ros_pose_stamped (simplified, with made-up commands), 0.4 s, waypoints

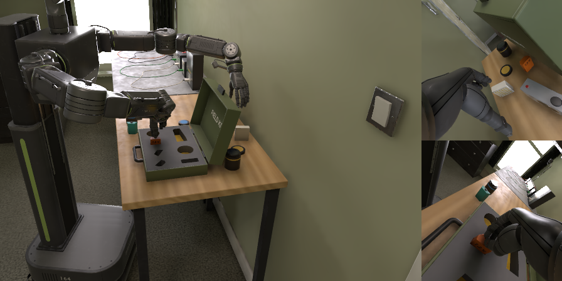R 396 -87 874, -2 3 -100, -34 94 4, 0, tips 13 35 102, 20 46 104, 5 48 104, -9 34 55, -18 33 49. L 684 134 942, 0 0 -100, -39 92 0, 81, tips 13 10 103, 18 -89 104, 3 -90 105, -11 -90 102, -24 -88 86. Base. Camera 655 -1183 1485, -4 87 -49, 100 7 4
right_pose: {position: {x: 0.3956, y: -0.0869, z: 0.8743}, orientation: {x: 0.172, y: -0.985, z: -0.017, w: 0.006}}
right_gripper: {position: 0.0000}
right_thumb: {thumb_x: 0.0134, thumb_y: 0.0349, thumb_z: 0.1021}
right_index: {index_x: 0.0198, index_y: 0.0460, index_z: 0.1038}
right_middle: {middle_x: 0.0053, middle_y: 0.0483, middle_z: 0.1039}
right_ring: {ring_x: -0.0087, ring_y: 0.0336, ring_z: 0.0548}
right_little: {little_x: -0.0181, little_y: 0.0332, little_z: 0.0491}
left_pose: {position: {x: 0.6845, y: 0.1337, z: 0.9420}, orientation: {x: 0.197, y: -0.980, z: 0.000, w: 0.002}}
left_gripper: {position: 0.0806}
left_thumb: {thumb_x: 0.0126, thumb_y: 0.0104, thumb_z: 0.1033}
left_index: {index_x: 0.0177, index_y: -0.0890, index_z: 0.1043}
left_middle: {middle_x: 0.0033, middle_y: -0.0895, middle_z: 0.1052}
left_ring: {ring_x: -0.0105, ring_y: -0.0901, ring_z: 0.1021}
left_little: {little_x: -0.0237, little_y: -0.0879, little_z: 0.0857}
base: {forward: 0.0000, left: 0.0000, turn_left: 0.000}

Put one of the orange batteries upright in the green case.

right_pose: {position: {x: 0.3770, y: -0.0690, z: 0.8944}, orientation: {x: 0.155, y: -0.988, z: -0.012, w: 0.005}}
right_gripper: {position: 0.0411}
right_thumb: {thumb_x: 0.0124, thumb_y: 0.0117, thumb_z: 0.1042}
right_index: {index_x: 0.0193, index_y: 0.0634, index_z: 0.1051}
right_middle: {middle_x: 0.0051, middle_y: 0.0632, middle_z: 0.1050}
right_ring: {ring_x: -0.0087, ring_y: 0.0336, ring_z: 0.0550}
right_little: {little_x: -0.0180, little_y: 0.0332, little_z: 0.0492}
left_pose: {position: {x: 0.6863, y: 0.1334, z: 0.9413}, orientation: {x: 0.197, y: -0.980, z: 0.000, w: 0.002}}
